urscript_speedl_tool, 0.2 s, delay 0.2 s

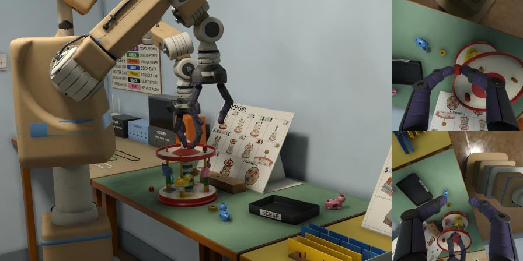R 30 245 1452, 0 100 0, -97 0 -22, 37, tips 0 -27 145, 0 27 146. L -35 361 1698, 1 100 0, -79 1 61, 11, tips 0 14 145, 0 -14 146. Base. Camera 1356, -1 18 98, 100 3 0

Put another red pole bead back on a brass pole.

speedl(in_tool([-0.003, 0.000, 0.000, 0.00, 0.00, 0.00]), a=5) # right
rq_move(179) # right
set_thumb([0.000, 0.000, 0.000]) # right
set_index([0.000, 0.000, 0.000]) # right
speedl(in_tool([-0.034, 0.083, 0.052, 0.01, 0.00, 0.05]), a=5) # left
rq_move(255) # left
set_thumb([0.000, 0.000, 0.000]) # left
set_index([0.000, 0.000, 0.000]) # left
set_base([0.000, 0.000, 0.00])
